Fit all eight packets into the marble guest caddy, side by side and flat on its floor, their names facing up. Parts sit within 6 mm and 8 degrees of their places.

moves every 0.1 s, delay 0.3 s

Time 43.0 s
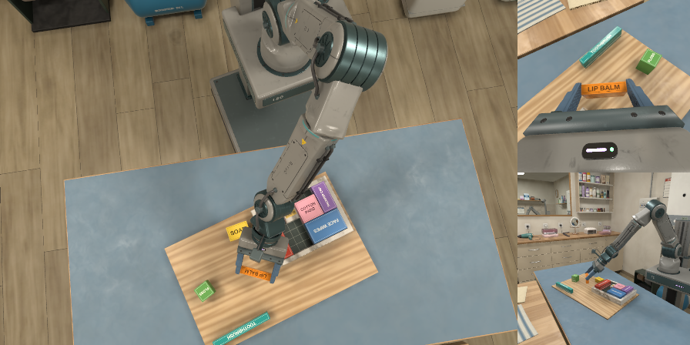C579 R498751238474570433406500535078e544647331

R521492535500528501500
R521493534500528501500
R519497531500526501500
R516503525500521502500
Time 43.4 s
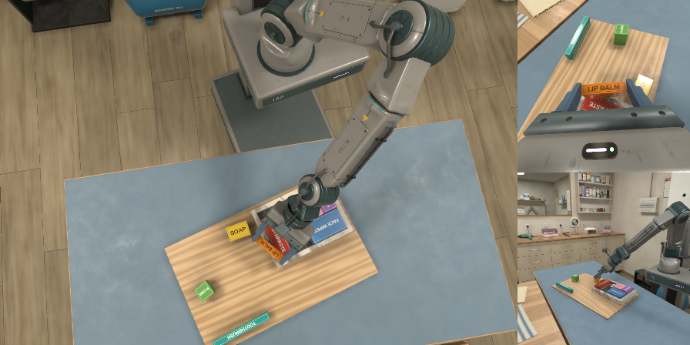C579 R506748254450570450429499570078e570653344

R510509516500514501500
R505511508500507501500
R502507503500503500500
hold
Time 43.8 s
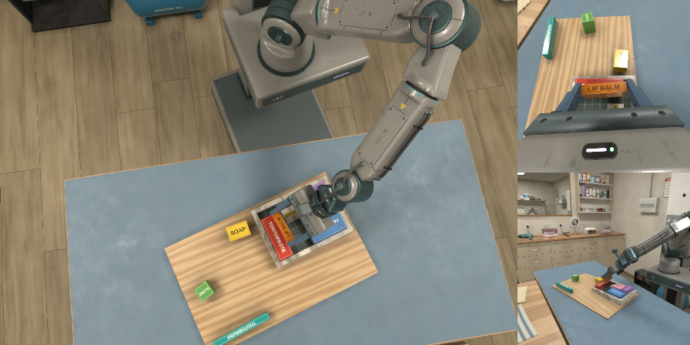C579 R513749265436570468454499589078e583661351

hold
hold
hold
R499500499
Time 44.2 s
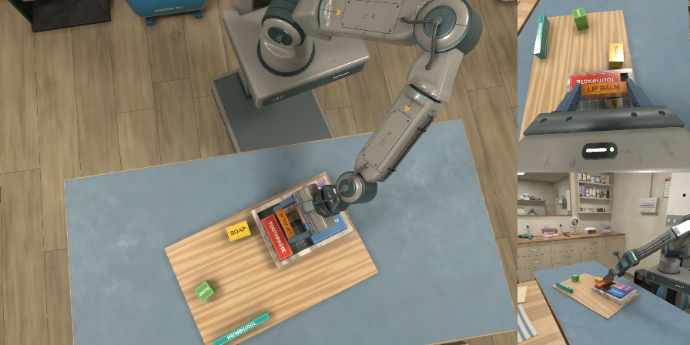C579 R514751266436570470456499590078e585662351

R499502499499499501500
R499504499498499501500
R500505500
R499506500
R499506500
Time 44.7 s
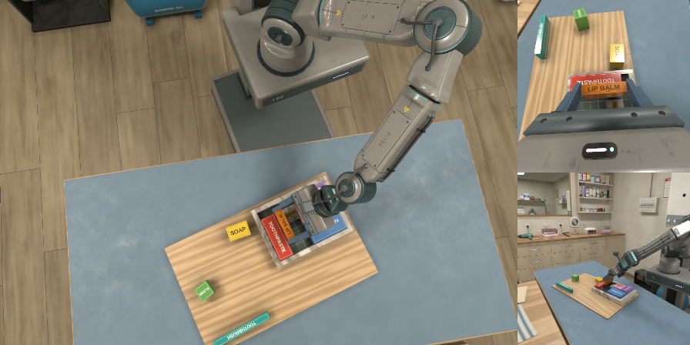C579 R513751266435569468455500590078e586664350

R500506501
R500506501
R500506500
R500506500
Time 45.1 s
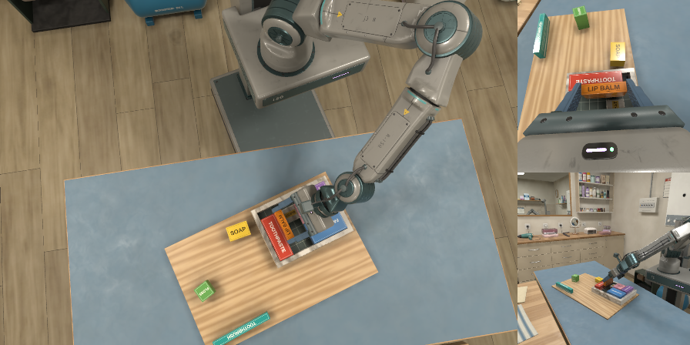C579 R513754266435569468456500590078e586665350

R500506500
R500505500
R499505500
R499506500
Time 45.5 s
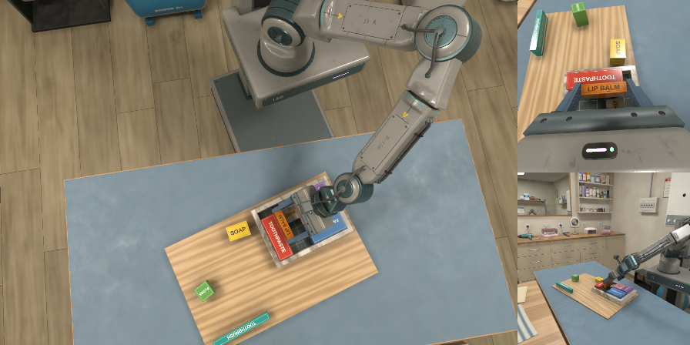C579 R513757266435569468456500590078e587667348

R499506500
R499505499
R499504499
R499503500
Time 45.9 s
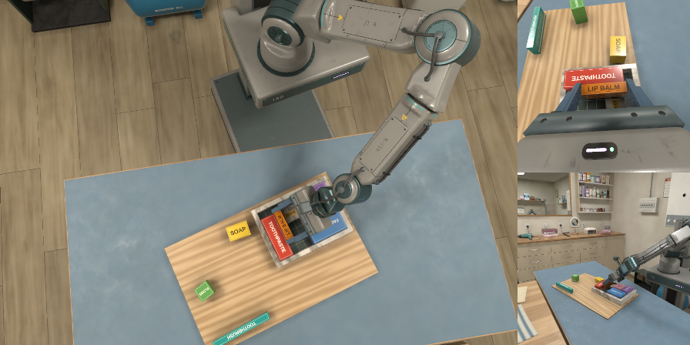C579 R513759266435569468455500590078e587668347

R500502500
hold
hold
R500500500500500500506
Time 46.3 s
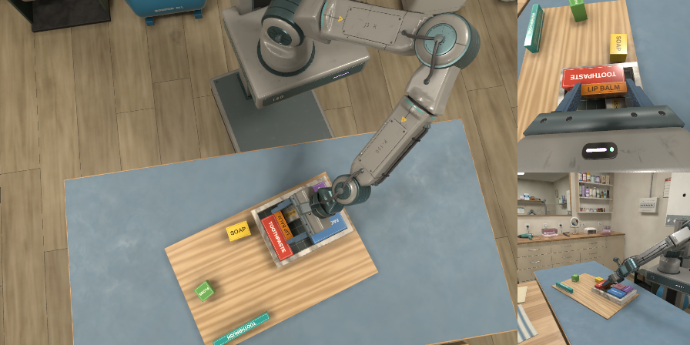C579 R513760266435569468456500590078e587669347

hold
hold
R500494500e502500503
R500485499e500494506
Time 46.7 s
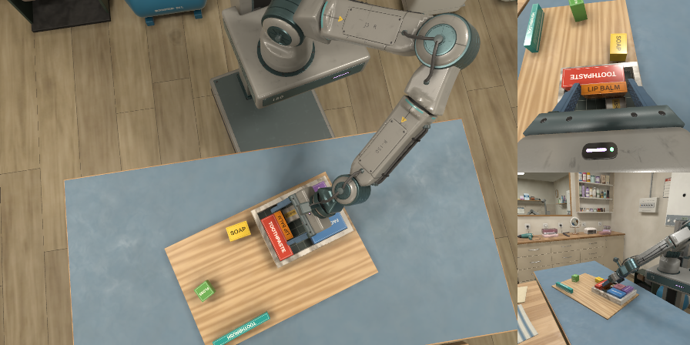C579 R513760266435569468456500590084e587669347

R498472495
R495461489
R490465476
R485476461500499500500
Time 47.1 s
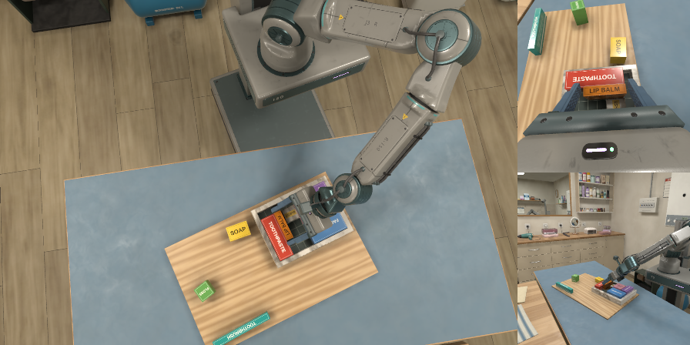C579 R513754265435569468456500590084e586666349

R481491452
R480503450
R480512450
R480516450500499500500e478527459
